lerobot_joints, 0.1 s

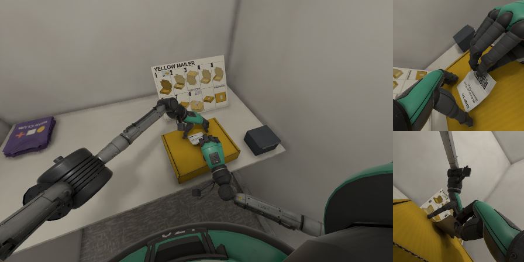R joints -5 37 -48 106 -95 -49 110, 434 -116 120, 87 0 -50, 49 17 85, 0, tips 16 46 121, 20 56 124, 4 56 125, -12 51 121, -28 54 109. L joints 53 1 -59 50 70 -58 -48, 519 -102 84, 0 -1 -100, -19 98 0, 96, tips 15 12 123, 21 -104 125, 4 -105 125, -13 -105 122, -28 -101 104. Torso joints 372. Base. Head -11 49. Camera 85 -15 626, 63 -13 -76, -20 -98 0
{"right_j1.pos": -4.9, "right_j2.pos": 36.7, "right_j3.pos": -47.8, "right_j4.pos": 105.7, "right_j5.pos": -95.0, "right_j6.pos": -48.9, "right_j7.pos": 109.9, "right_grip.pos": 0, "right_thumb_x.pos": 15.7, "right_thumb_y.pos": 45.7, "right_thumb_z.pos": 121.5, "right_index_x.pos": 20.5, "right_index_y.pos": 55.7, "right_index_z.pos": 124.3, "right_middle_x.pos": 3.7, "right_middle_y.pos": 56.5, "right_middle_z.pos": 125.4, "right_ring_x.pos": -12.5, "right_ring_y.pos": 50.9, "right_ring_z.pos": 121.0, "right_little_x.pos": -27.9, "right_little_y.pos": 54.1, "right_little_z.pos": 109.2, "left_j1.pos": 53.2, "left_j2.pos": 0.9, "left_j3.pos": -58.7, "left_j4.pos": 50.5, "left_j5.pos": 69.7, "left_j6.pos": -57.6, "left_j7.pos": -47.6, "left_grip.pos": 100, "left_thumb_x.pos": 15.5, "left_thumb_y.pos": 11.5, "left_thumb_z.pos": 123.3, "left_index_x.pos": 20.8, "left_index_y.pos": -104.5, "left_index_z.pos": 124.6, "left_middle_x.pos": 3.8, "left_middle_y.pos": -105.5, "left_middle_z.pos": 124.8, "left_ring_x.pos": -12.6, "left_ring_y.pos": -105.5, "left_ring_z.pos": 121.9, "left_little_x.pos": -27.7, "left_little_y.pos": -100.5, "left_little_z.pos": 104.3, "t1.pos": 372.0, "forward.pos": 0.0, "left.pos": 0.0, "turn_left.pos": 0.0, "pan.pos": -11.4, "tilt.pos": 48.6}

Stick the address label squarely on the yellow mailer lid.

{"right_j1.pos": -4.8, "right_j2.pos": 36.7, "right_j3.pos": -47.8, "right_j4.pos": 105.5, "right_j5.pos": -95.0, "right_j6.pos": -48.8, "right_j7.pos": 110.0, "right_grip.pos": 0, "right_thumb_x.pos": 16.3, "right_thumb_y.pos": 54.2, "right_thumb_z.pos": 117.9, "right_index_x.pos": 20.3, "right_index_y.pos": 45.6, "right_index_z.pos": 120.8, "right_middle_x.pos": 3.9, "right_middle_y.pos": 53.5, "right_middle_z.pos": 124.0, "right_ring_x.pos": -12.5, "right_ring_y.pos": 50.9, "right_ring_z.pos": 121.0, "right_little_x.pos": -27.8, "right_little_y.pos": 54.1, "right_little_z.pos": 109.2, "left_j1.pos": 53.5, "left_j2.pos": 0.4, "left_j3.pos": -58.9, "left_j4.pos": 49.3, "left_j5.pos": 69.6, "left_j6.pos": -57.8, "left_j7.pos": -47.7, "left_grip.pos": 100, "left_thumb_x.pos": 15.5, "left_thumb_y.pos": 11.5, "left_thumb_z.pos": 123.5, "left_index_x.pos": 20.8, "left_index_y.pos": -104.6, "left_index_z.pos": 124.7, "left_middle_x.pos": 3.2, "left_middle_y.pos": -106.7, "left_middle_z.pos": 125.9, "left_ring_x.pos": -12.5, "left_ring_y.pos": -105.4, "left_ring_z.pos": 121.9, "left_little_x.pos": -28.5, "left_little_y.pos": -103.7, "left_little_z.pos": 102.3, "t1.pos": 371.9, "forward.pos": 0.2, "left.pos": 0.0, "turn_left.pos": 0.0, "pan.pos": -11.4, "tilt.pos": 48.6}
